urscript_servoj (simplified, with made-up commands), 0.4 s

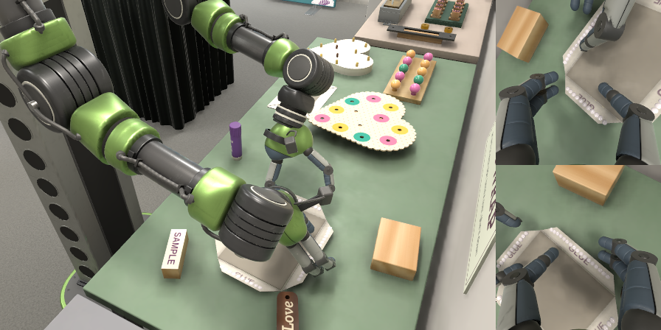R joints 14 16 66 51 -98 31, 598 -197 34, 42 35 -84, 56 -83 -7, 59, tips 0 -39 145, 12 38 147, -12 38 147. L joints -25 16 70 37 -84 30, 555 -99 37, 45 -40 -80, -87 -39 -29, 59, tips 0 39 146, 12 -37 146, -12 -37 147. Torso joints 747. Base. Camera 673 -654 601, -30 70 -65, 93 36 -3
right: servoj([0.2400, 0.2865, 1.1501, 0.8891, -1.7179, 0.5425])
right: rq_move(135)
right: set_thumb([0.000, -0.039, 0.145])
right: set_index([0.012, 0.038, 0.147])
right: set_middle([-0.012, 0.038, 0.147])
left: servoj([-0.4376, 0.2806, 1.2204, 0.6424, -1.4729, 0.5188])
left: rq_move(135)
left: set_thumb([0.000, 0.039, 0.146])
left: set_index([0.012, -0.037, 0.146])
left: set_middle([-0.012, -0.037, 0.147])
set_torso([0.747])
set_base([0.000, 0.000, 0.0000])

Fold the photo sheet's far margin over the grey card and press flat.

right: servoj([0.2404, 0.2685, 1.1470, 0.8861, -1.7046, 0.5260])
right: set_thumb([0.000, -0.038, 0.145])
left: servoj([-0.4353, 0.2902, 1.1699, 0.6447, -1.4470, 0.4870])
left: rq_move(133)
left: set_thumb([0.000, 0.039, 0.145])
left: set_index([0.012, -0.038, 0.146])
left: set_middle([-0.012, -0.038, 0.147])
